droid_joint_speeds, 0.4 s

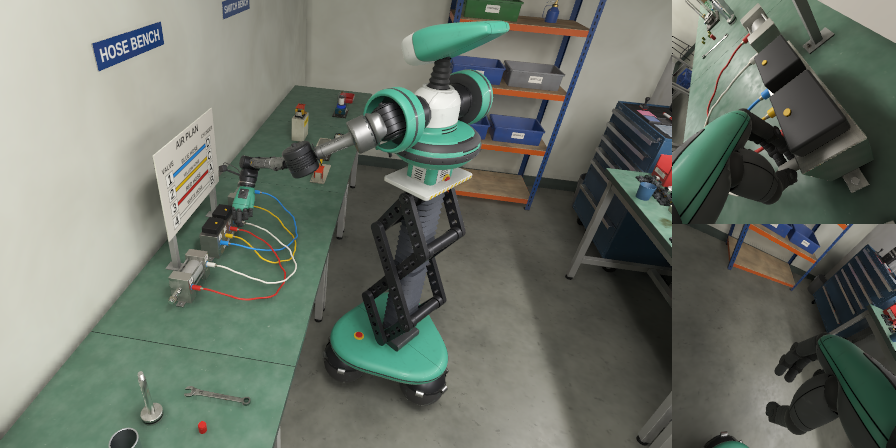R joints 58 56 -85 123 47 -115 153, 336 -264 171, -1 0 -100, 4 -100 0, 32, tips 15 23 125, 24 70 125, 6 70 125, -10 40 66, -21 39 60. L joints 49 52 -68 61 51 -91 141, 429 506 63, 6 -4 -100, 62 -78 7, 7, tips 14 -35 124, 24 -56 126, 6 -57 126, -10 -43 56, -22 -42 51. Torso joints 401. Base. Camera -774 1232 992, 58 -60 -56, -69 -72 6

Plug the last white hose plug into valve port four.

[0.00, 0.00, 0.00, 0.00, 0.00, 0.00, 0.00, 0.67, 0.000, 0.000, 0.000, 0.000, 0.000, 0.000, 0.000, 0.000, 0.000, 0.000, 0.000, 0.000, 0.000, 0.000, 0.000, 0.02, -0.03, 0.00, -0.05, -0.01, 0.01, -0.02, 1.00, 0.000, 0.000, 0.000, 0.000, 0.000, 0.000, 0.000, 0.000, 0.000, 0.000, 0.000, 0.000, 0.000, 0.000, 0.000, 0.000, 0.000, 0.000, 0.000]
